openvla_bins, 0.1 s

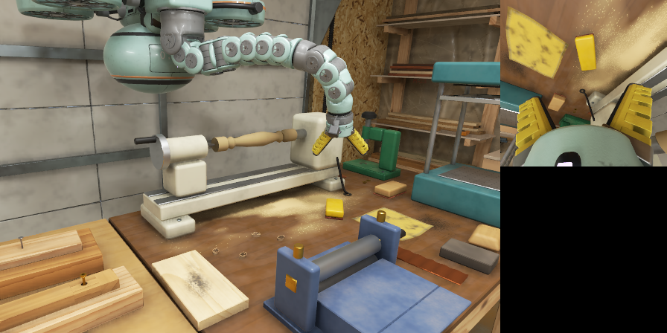R 250 -36 947, 12 87 47, -97 0 26, 87. Camera 405, 3 -96 -28

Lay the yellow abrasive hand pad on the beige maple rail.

128 133 129 128 128 128 255
